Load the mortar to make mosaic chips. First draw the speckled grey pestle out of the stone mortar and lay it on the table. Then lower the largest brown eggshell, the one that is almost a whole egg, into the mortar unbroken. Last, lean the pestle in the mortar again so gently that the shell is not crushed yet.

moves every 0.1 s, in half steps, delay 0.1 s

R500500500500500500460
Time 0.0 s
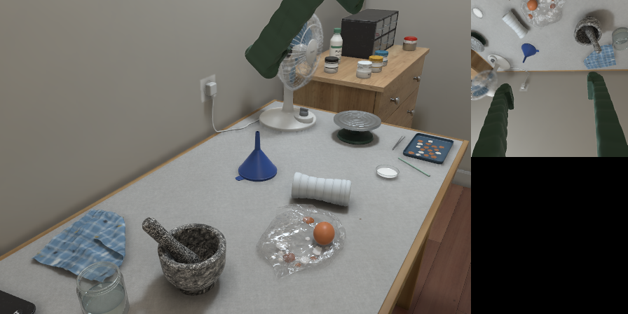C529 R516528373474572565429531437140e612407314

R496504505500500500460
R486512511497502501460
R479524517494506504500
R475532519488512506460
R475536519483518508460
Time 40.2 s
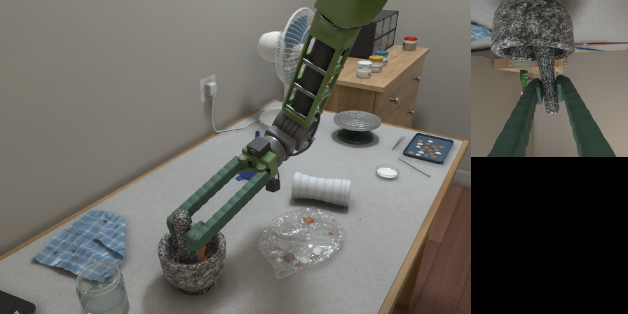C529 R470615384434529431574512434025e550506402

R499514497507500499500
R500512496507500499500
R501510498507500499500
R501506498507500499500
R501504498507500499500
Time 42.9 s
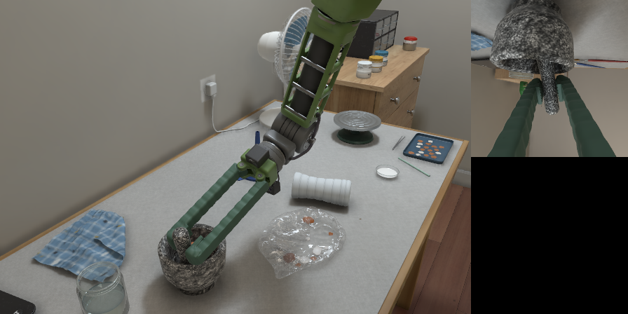C529 R470620383434538435574518435026e548502401

hold
hold
R500500500500500500517
hold
hold
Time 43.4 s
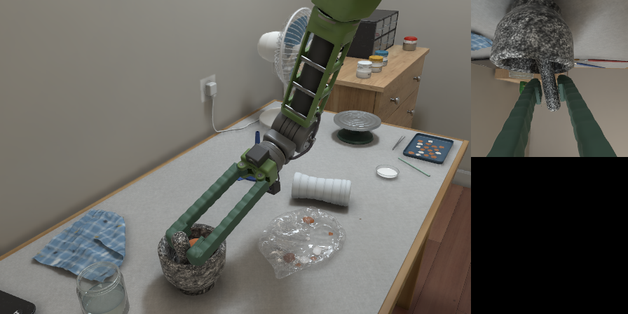C529 R470620382434538435574518435031e548502401

hold
hold
hold
hold
hold
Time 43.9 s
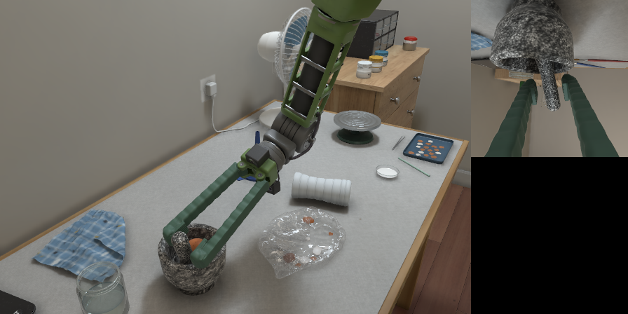C529 R470620382434538435574518435048e548502401

R507494508500500500522
R516486514
R523476522
R527466528
R531454532
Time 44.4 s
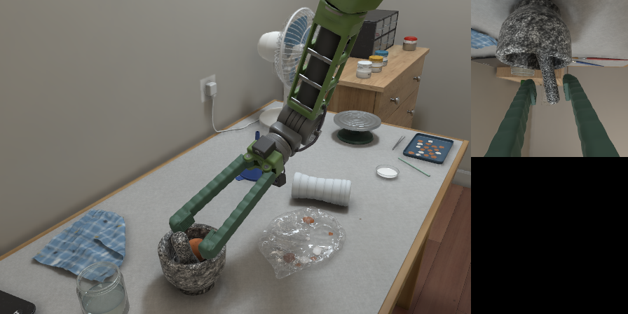C529 R474615387434538435574518435060e552498403

R533444533
R530436530
R527432526
R521440521
R516450517
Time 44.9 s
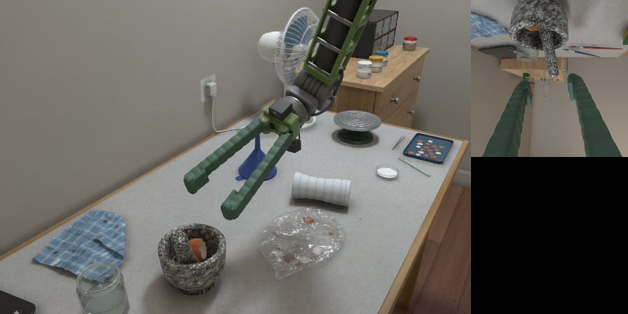C529 R482598395434538435574518435070e560484404

R512466512499498502500
R507478508
R505490504
hold
R500500500
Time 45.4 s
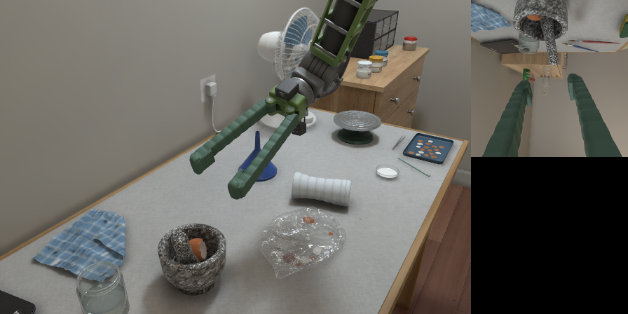C529 R484593397434538435574518436070e562480404

hold
hold
hold
hold
hold
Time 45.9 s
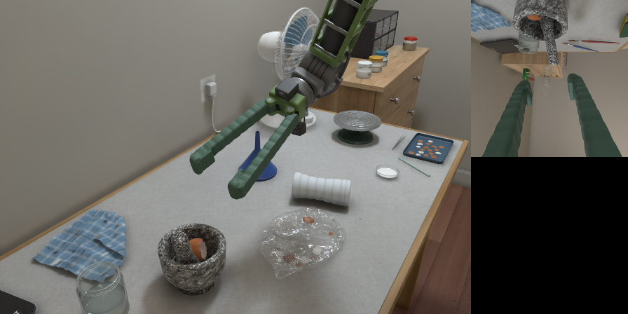C529 R484593397434537435574518436070e562481404

hold
hold
hold
hold
hold
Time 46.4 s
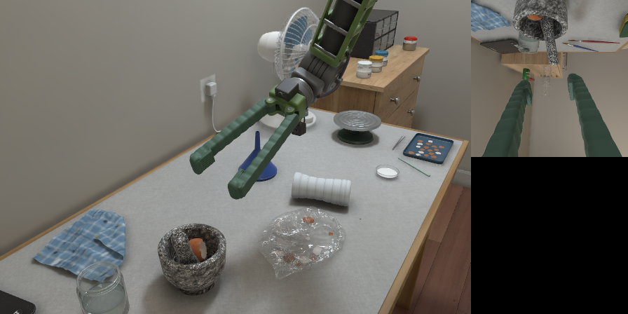C529 R484593397434537435574518436070e562481404

done
